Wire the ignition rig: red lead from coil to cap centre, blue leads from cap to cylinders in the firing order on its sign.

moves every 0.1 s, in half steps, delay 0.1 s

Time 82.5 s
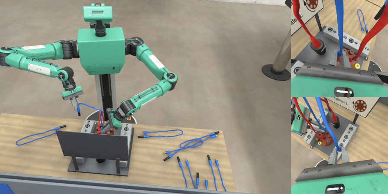C541 R411740489528588461418500442014e308681539 L445766476432571480473500596015e548728554

R486602450489518493500
R494590447491516495500e519544474
R507574444492512497500
R517556444494508497500
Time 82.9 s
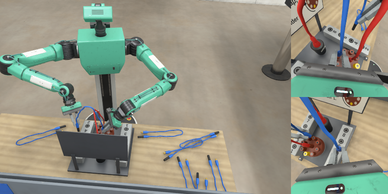C541 R409761478526584452412500452014e309692535 L445766476432571480473500596015e548728554

R523544446496504498500
R521530456496502500500
R516520470
R510506485498502500500
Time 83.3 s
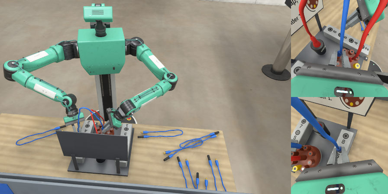C541 R413770467526582449411500455014e316698529 L445766476432571481473500596015e548728554

R502500496
hold
hold
hold
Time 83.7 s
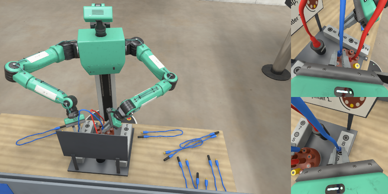C541 R413771466525582448410500456014e317699528 L445765476432571480473500596015e548728554

hold
hold
R504496502
R506496503
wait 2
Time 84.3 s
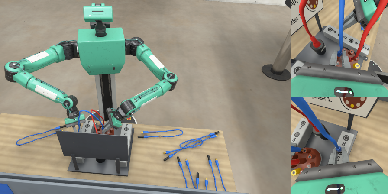C541 R414770466525582448410500456014e318699528 L445766476432571480473500596015e548728554

hold
hold
R497506512e500496500 L500504504498500500500
R494512517e500502500 L500510504
R497512512 L500510504
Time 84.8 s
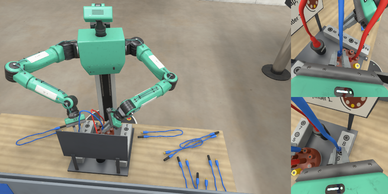C541 R414771466525582448410500456014e318699528 L445766476432571480473501596015e548728554

R500510502 L498506502
R500508500 L498508500
R500508502 L500510502
R500506502
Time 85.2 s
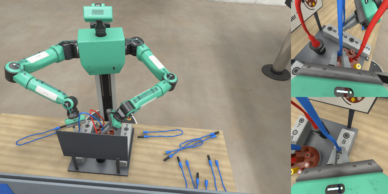C541 R413774467525582448410500456014e317700528 L445768476432571480473501596015e548729554

R502502502 L502504502
hold
L502504502500500498500
hold
hold
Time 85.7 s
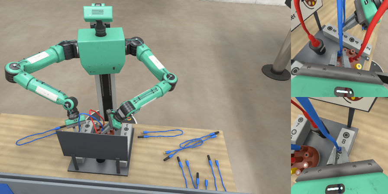C541 R413775467525582448410500456014e318701528 L445769476432570480473501596015e548730554

R500506502 L502510502
R500516502 L502518502
R500528502 L502526502
R502536502 L502530502
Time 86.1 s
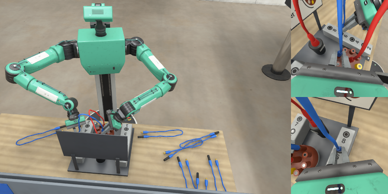C541 R413777467525582448410500456015e318702528 L445770476432570480473501596015e548731554

R502540502 L504538502
R500546502e513518492 L502544502
R500552504 L500540500
R500556504
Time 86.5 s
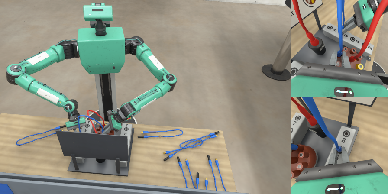C541 R413780467526580445410499456015e318704527 L445771476431569478473503596015e547733555

R500548504 L498538500
R502536502508498503500 L496536500
R502532500 L498522500
R502530500 L502510502
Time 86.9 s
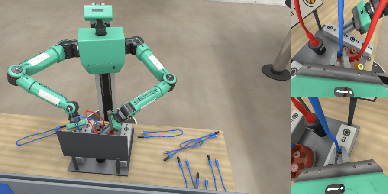C541 R413783467526580445410499456015e319706526 L445771476431569479473502596015e547733554

R502516502 L502502502
R500502504 L502498502
R500496504
R500492504 L502498502
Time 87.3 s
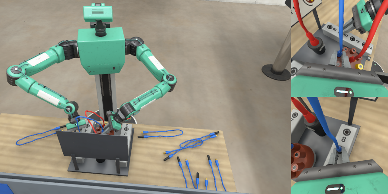C541 R413783467526581447411499455015e318706527 L445771476432571480473501596015e547732554

hold
hold
hold
R502492504500502500510 L504498502500500500510
R502492504500502500507 L502498502500500500507
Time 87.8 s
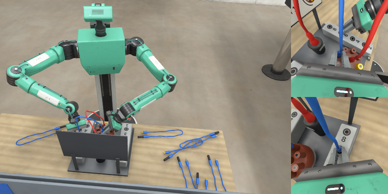C541 R413783467525582448411499455015e318705527 L445771476432571480473501596015e547732554

R502492504500500500500
hold
R495494507502502500500 L508492503
R488482517504506502500 L519482506e513486506
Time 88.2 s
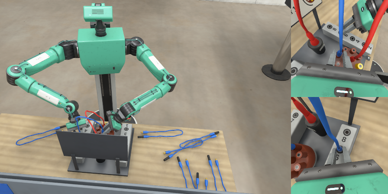C541 R413782467525582448411499455022e318705527 L445771476432571480473501596022e547732554

R472476531513516506500e495476505 L544470515498496500512
R454480545527530511500e495470505 L574464525498490500500
R443492552537542512506e498478504 L588454537500486502500
R440506549541546511500e500488502 L581438550500482502500
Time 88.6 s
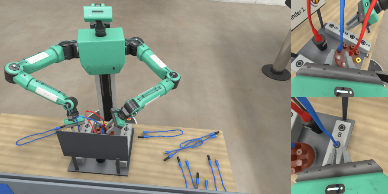C541 R408778473516587454406500466022e317700528 L454766479433571477470502595034e555728559

R440516543541546509500e498496502 L557420561500480502500
R440520543542546505500e494504503 L534408569500480502500
R442520543542546501500 L522402571500482502500
R445518542543546497500 L518398571500482500500
